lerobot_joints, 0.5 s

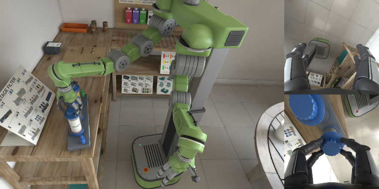R joints -28 57 7 42 51 -136 -74, 619 94 224, 0 0 -100, -89 46 0, 43, tips 18 -29 146, 18 30 146, -18 30 147, -18 -29 147. L joints 73 -43 96 65 106 164 -135, 180 511 221, 0 0 -100, 98 20 0, 126, tips 18 74 147, 18 -74 147, -18 -74 147, -18 74 147. Torso joints 831. Base. Camera 444 788 965, -21 -70 -68, -97 21 8
{"right_j1.pos": -28.4, "right_j2.pos": 57.3, "right_j3.pos": 7.0, "right_j4.pos": 42.1, "right_j5.pos": 50.7, "right_j6.pos": -135.6, "right_j7.pos": -73.5, "right_grip.pos": 34, "right_thumb_x.pos": 18.2, "right_thumb_y.pos": -29.3, "right_thumb_z.pos": 146.0, "right_index_x.pos": 18.4, "right_index_y.pos": 29.8, "right_index_z.pos": 146.5, "right_middle_x.pos": -18.4, "right_middle_y.pos": 29.7, "right_middle_z.pos": 146.5, "right_ring_x.pos": -18.4, "right_ring_y.pos": -29.3, "right_ring_z.pos": 146.7, "left_j1.pos": 72.7, "left_j2.pos": -43.3, "left_j3.pos": 96.4, "left_j4.pos": 64.9, "left_j5.pos": 106.0, "left_j6.pos": 163.8, "left_j7.pos": -135.5, "left_grip.pos": 100, "left_thumb_x.pos": 18.4, "left_thumb_y.pos": 74.0, "left_thumb_z.pos": 146.6, "left_index_x.pos": 18.4, "left_index_y.pos": -74.1, "left_index_z.pos": 146.5, "left_middle_x.pos": -18.4, "left_middle_y.pos": -74.1, "left_middle_z.pos": 146.5, "left_ring_x.pos": -18.4, "left_ring_y.pos": 74.1, "left_ring_z.pos": 146.5, "t1.pos": 831.1, "forward.pos": 0.0, "left.pos": 0.0, "turn_left.pos": 0.0}

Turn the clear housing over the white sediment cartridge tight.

{"right_j1.pos": -28.4, "right_j2.pos": 59.0, "right_j3.pos": 2.9, "right_j4.pos": 45.0, "right_j5.pos": 51.3, "right_j6.pos": -136.5, "right_j7.pos": -126.0, "right_grip.pos": 27, "right_thumb_x.pos": 18.2, "right_thumb_y.pos": -26.8, "right_thumb_z.pos": 146.5, "right_index_x.pos": 18.4, "right_index_y.pos": 25.3, "right_index_z.pos": 146.0, "right_middle_x.pos": -18.4, "right_middle_y.pos": 25.2, "right_middle_z.pos": 146.0, "right_ring_x.pos": -18.4, "right_ring_y.pos": -25.3, "right_ring_z.pos": 146.2, "left_j1.pos": 72.7, "left_j2.pos": -43.3, "left_j3.pos": 96.4, "left_j4.pos": 64.9, "left_j5.pos": 106.0, "left_j6.pos": 163.8, "left_j7.pos": -135.5, "left_grip.pos": 100, "left_thumb_x.pos": 18.4, "left_thumb_y.pos": 74.0, "left_thumb_z.pos": 146.6, "left_index_x.pos": 18.4, "left_index_y.pos": -74.1, "left_index_z.pos": 146.5, "left_middle_x.pos": -18.4, "left_middle_y.pos": -74.1, "left_middle_z.pos": 146.5, "left_ring_x.pos": -18.4, "left_ring_y.pos": 74.1, "left_ring_z.pos": 146.5, "t1.pos": 831.1, "forward.pos": 0.0, "left.pos": -0.2, "turn_left.pos": 0.0}
